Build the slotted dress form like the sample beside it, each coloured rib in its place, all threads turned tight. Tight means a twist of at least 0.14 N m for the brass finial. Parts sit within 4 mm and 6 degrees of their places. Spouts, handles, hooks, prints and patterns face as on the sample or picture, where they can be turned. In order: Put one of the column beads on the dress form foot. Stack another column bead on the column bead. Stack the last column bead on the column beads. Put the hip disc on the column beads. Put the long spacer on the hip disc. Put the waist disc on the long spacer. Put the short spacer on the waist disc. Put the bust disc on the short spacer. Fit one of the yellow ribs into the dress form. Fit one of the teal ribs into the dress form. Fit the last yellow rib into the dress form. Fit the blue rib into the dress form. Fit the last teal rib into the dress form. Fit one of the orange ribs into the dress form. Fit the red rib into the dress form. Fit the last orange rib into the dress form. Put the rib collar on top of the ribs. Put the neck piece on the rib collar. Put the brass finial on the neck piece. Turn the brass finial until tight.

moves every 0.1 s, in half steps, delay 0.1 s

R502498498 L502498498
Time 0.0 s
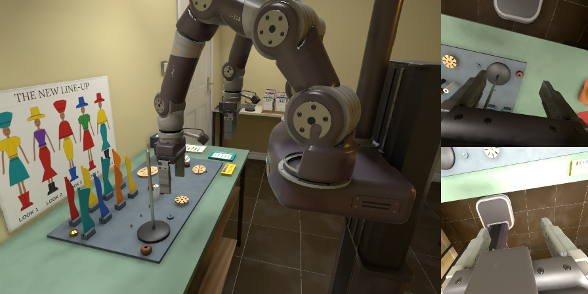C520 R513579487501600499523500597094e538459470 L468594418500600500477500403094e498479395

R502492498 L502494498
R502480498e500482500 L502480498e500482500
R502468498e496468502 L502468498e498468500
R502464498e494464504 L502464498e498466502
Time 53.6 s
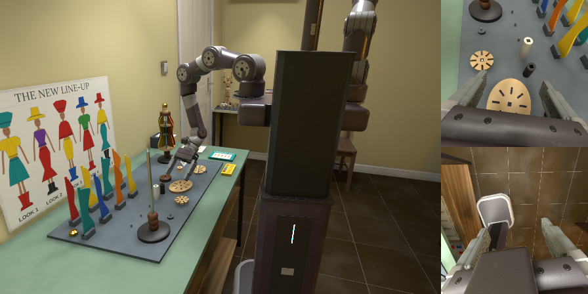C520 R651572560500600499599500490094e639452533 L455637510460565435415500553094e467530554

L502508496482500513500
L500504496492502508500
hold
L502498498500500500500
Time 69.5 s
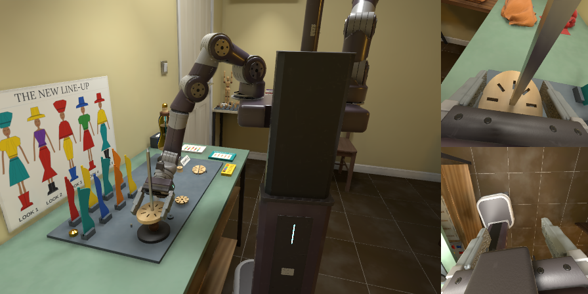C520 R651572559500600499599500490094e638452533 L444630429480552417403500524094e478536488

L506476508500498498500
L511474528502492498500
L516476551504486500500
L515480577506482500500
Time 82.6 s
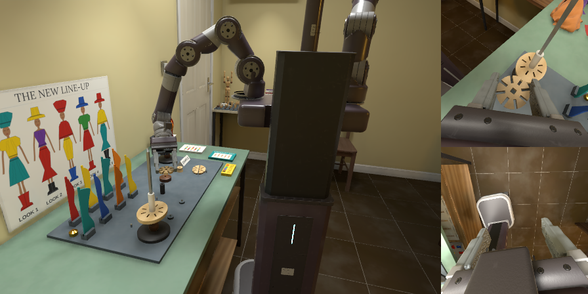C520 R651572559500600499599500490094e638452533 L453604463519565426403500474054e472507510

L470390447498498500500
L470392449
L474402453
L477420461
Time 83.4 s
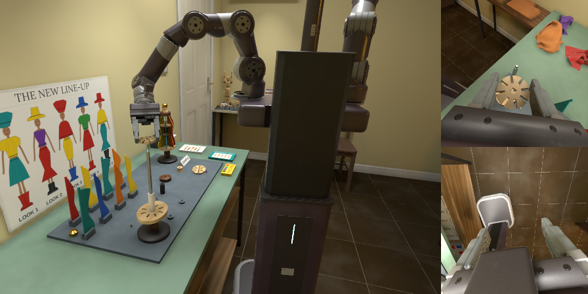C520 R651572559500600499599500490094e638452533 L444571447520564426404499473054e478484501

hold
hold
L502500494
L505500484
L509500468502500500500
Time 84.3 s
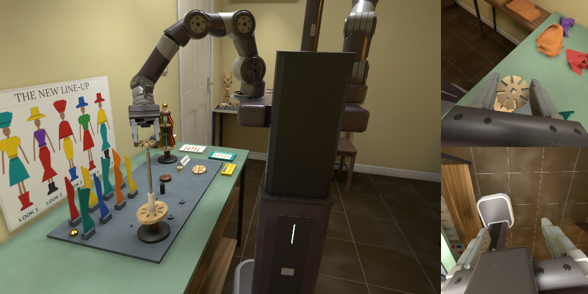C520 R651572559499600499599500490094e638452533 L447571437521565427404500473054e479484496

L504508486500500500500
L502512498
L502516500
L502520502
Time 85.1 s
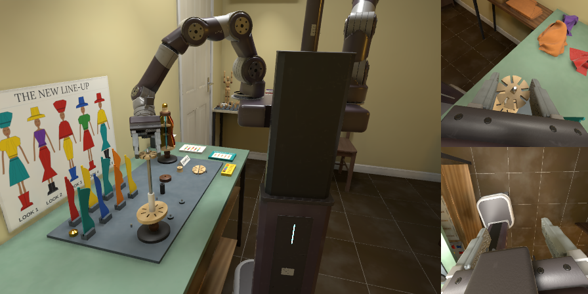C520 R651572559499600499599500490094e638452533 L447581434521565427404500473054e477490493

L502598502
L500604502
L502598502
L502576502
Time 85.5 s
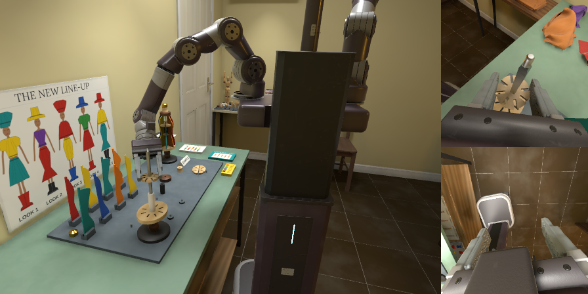C520 R651572559499600499599500490094e638452533 L447601434522565427404501472054e472505491

L502552502
L502532502
L502520502502502500518
L502508502
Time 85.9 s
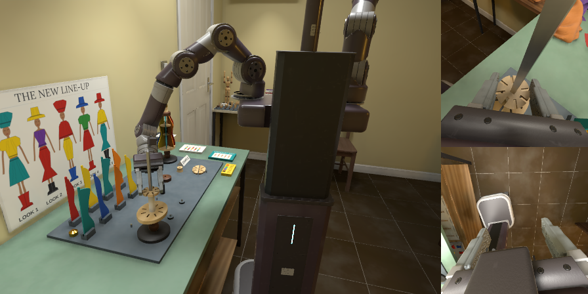C520 R651572559499600499599500490094e638452533 L447612434521565427404500473054e470516490

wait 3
L502498500
hold
hold
L502486504
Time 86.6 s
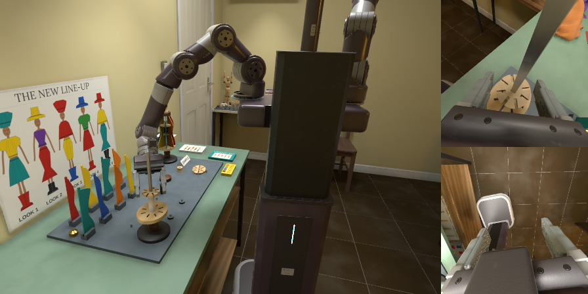C520 R651572559500600499599500490094e638452533 L447613434521565427404501473072e469517490

L502476510
L499474532
L498480554498502500500
L495494572498506500500e500494548
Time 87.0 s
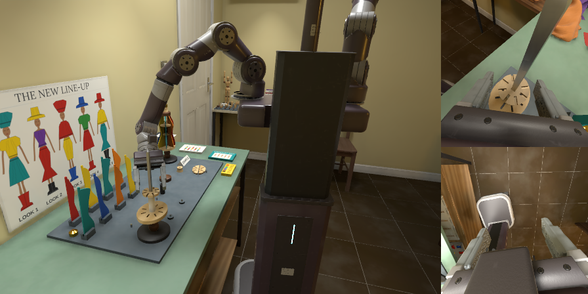C520 R651572559500600499599500490094e638452533 L447609437520565427404500473072e470513492

L495512584498508500500e498508556
L489528598498512500500e494524564
L482540607498514500464
L480544611
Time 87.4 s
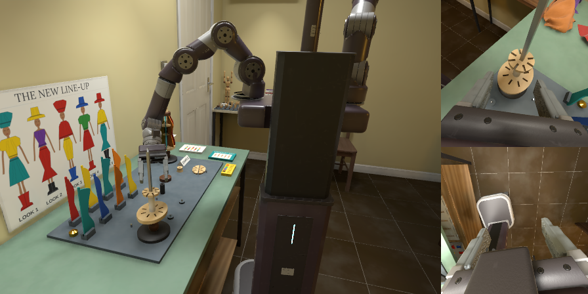C520 R651572559500600499599500490094e638453532 L445611455515564425402500480072e469514504

L478542613500496500500
L482544613500484500500
L488546612502478500500
L497544598504478500500
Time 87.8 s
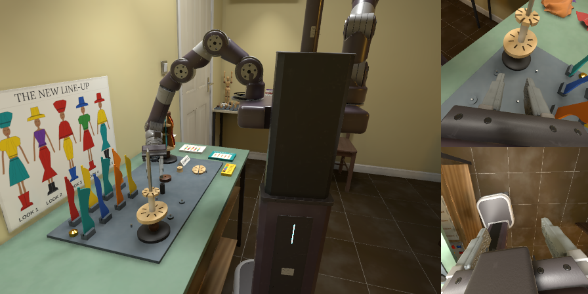C520 R651572559499600499599500490094e638453532 L440620479517563424402500478036e465525519

L503540582504480500500
L508538564502486500500
L512536550502490500500
L513530534
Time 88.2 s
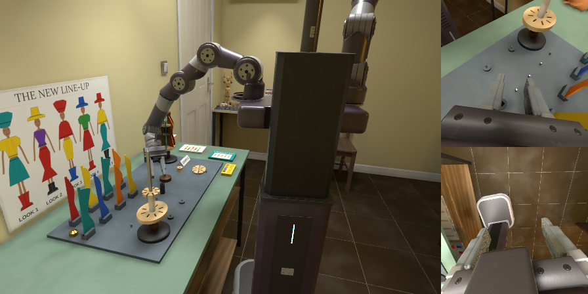C520 R651572560499600499599500490094e638453532 L440629497527563428406500465036e464537529

L513522520
L508512510
hold
hold
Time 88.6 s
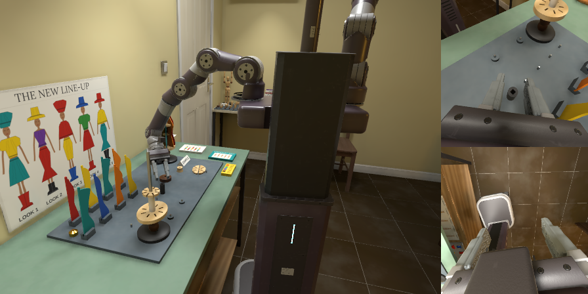C520 R651572560500600499599500490094e638453532 L442634503529564429407501463036e465543532

L502498498
hold
hold
L502510498
L500524498500498502500
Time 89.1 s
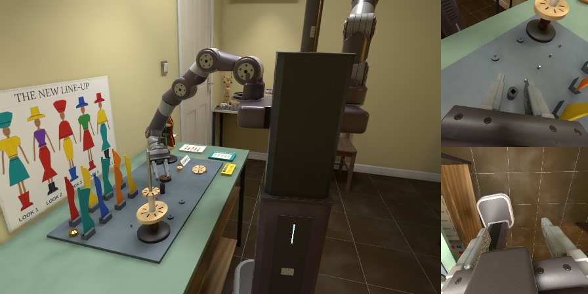C520 R651572559500600499599500490094e638453532 L442634503529564429407501463036e465543532

L500536496
L500542496
L500536498
L502524498500500502464
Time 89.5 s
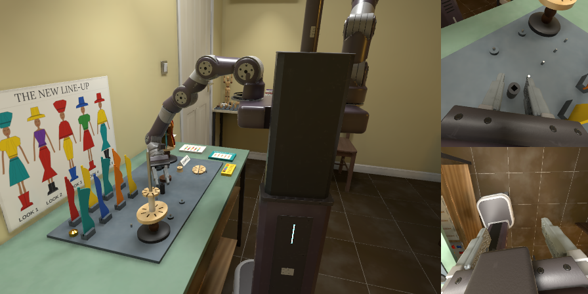C520 R651572559499600499599500490094e638453532 L442643502529564429408500462036e465551531

L502510498
hold
L500500500
hold
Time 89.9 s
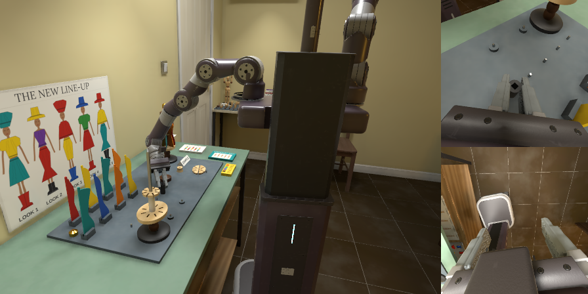C520 R651573559499600499599500490094e638453532 L442645502529564429408499462020e466555531

hold
L500490500
L500476498
L502454488
L503438474
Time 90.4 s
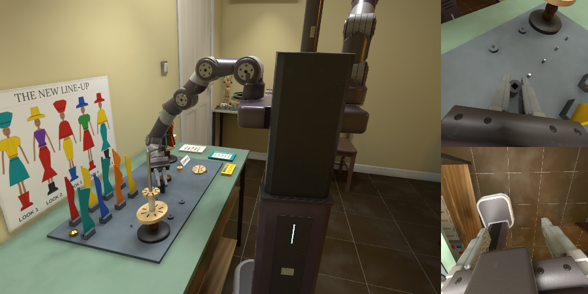C520 R651572560500600499599500490094e638453532 L441643502529564429408499462020e466552531

L504422454
L504410438
L504402430
L503400426
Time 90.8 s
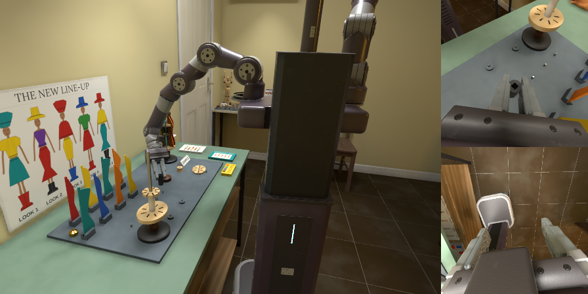C520 R651573560500600499599500490094e638453532 L442628493528565429407499462020e464534526

L503398424498498498500
L505398424
L505398424
L505398424
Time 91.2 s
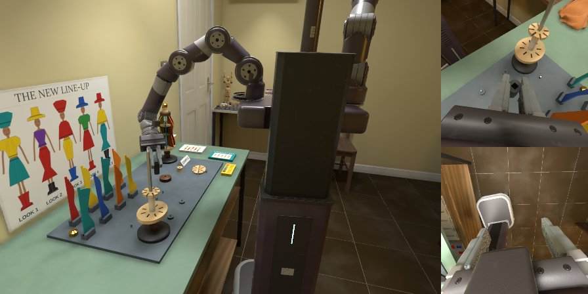C520 R651572559500600499599500490094e638453532 L442607477529565430408499462020e465513516

L503398424
L503400426
L505400426500498500500
L505402428
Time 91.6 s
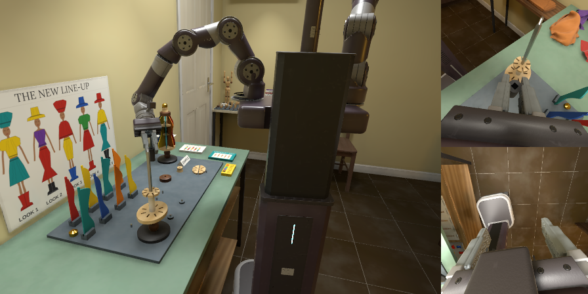C520 R651572559500600499599500490094e638453532 L443586462529565430408499461020e470496507

L502414436498498498500
L502428448
L501450464
L503468478
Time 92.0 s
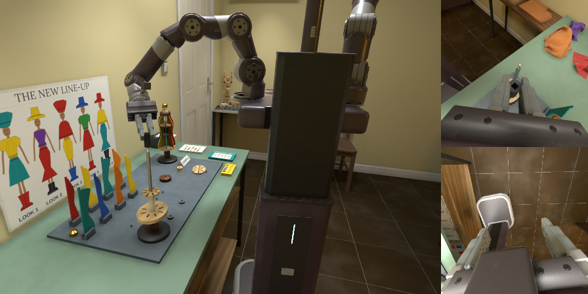C520 R651572559500600499599500490094e638453532 L444568448530565430408500460020e476485500

L502484490
hold
hold
L504498490
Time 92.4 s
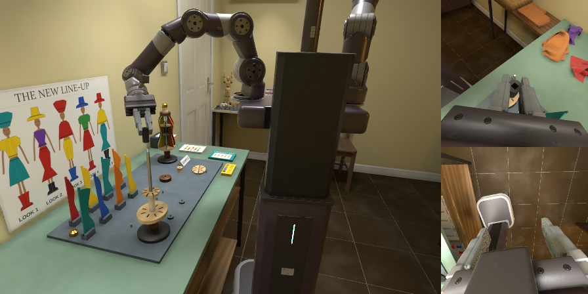C520 R651572559500600499599500490094e638453532 L444564445530564430408500460020e477483499

L509498478
L513498462500500502500
L518498455
L515502465
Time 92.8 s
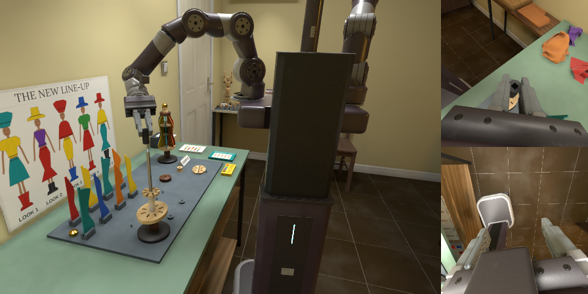C520 R651572559500600499599500490094e638453532 L445564441530564430408500460020e478483497

L509506480
L504512494498500500500
L502516500
Re500500502 L502520502e498520500
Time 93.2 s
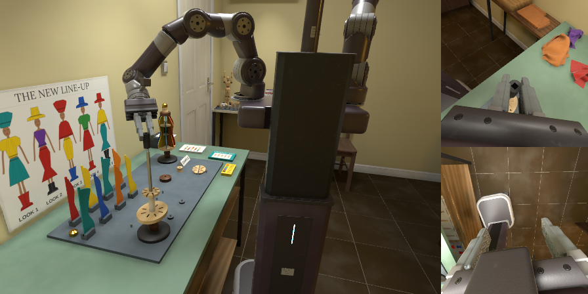C520 R651572559499600499599500490094e638453532 L447566435530564429408499460020e478484494

L502524500
L502534500
L502548502
L500572502
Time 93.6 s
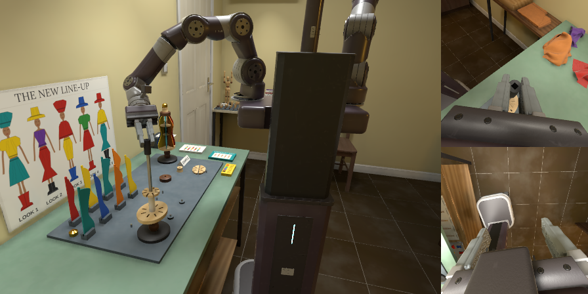C520 R651572559499600499599500490094e638453532 L448572435530564429408499460020e477489494

L500594500
L500600500
L500594502
L500572502
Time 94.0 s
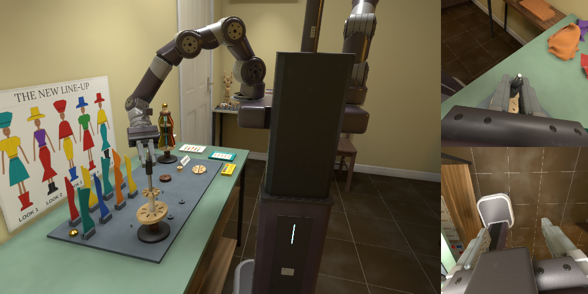C520 R651572559499600499599501490094e638453532 L447590435531564429408500460020e472502492

L500550502
L500530500
L500518502500500502516
L500508502
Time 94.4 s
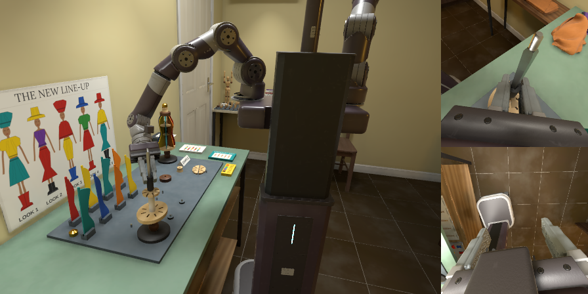C520 R651572559499600499599500490094e638453532 L447602435530564429408499460020e469512491

hold
hold
hold
hold
hold
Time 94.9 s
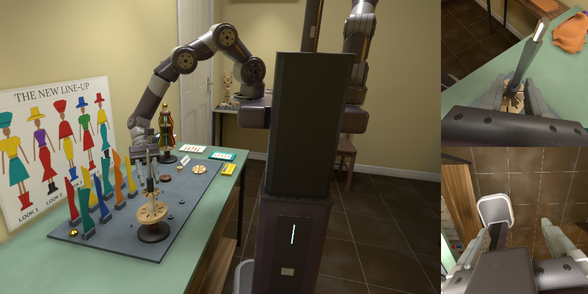C520 R651572559500600499599500490094e638453532 L447604435530564429408499460036e469513491

L502486502500502500500
L500476508500504498500
L495476520498508498500
L495480532494512496500
